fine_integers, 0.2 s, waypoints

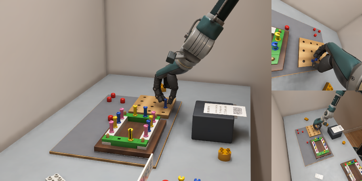R 88 -672 53, -1 0 -100, 10 -100 0, 18, tips 15 30 124, 23 64 125, 6 63 125, -10 40 66, -22 39 60. Base. Camera 829 74 443, -60 -73 -33, -77 64 0
8811,-67177,5269,31368,1549,-132,1808,1491,3033,12375,2336,6352,12502,618,6331,12504,-1004,3977,6605,-2175,3889,5969,0,0,0

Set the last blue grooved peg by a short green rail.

8793,-67210,4899,31352,1533,-145,1826,1487,3031,12376,2335,6357,12501,617,6328,12507,-1012,4010,6556,-2154,3880,5964,2,-1,3
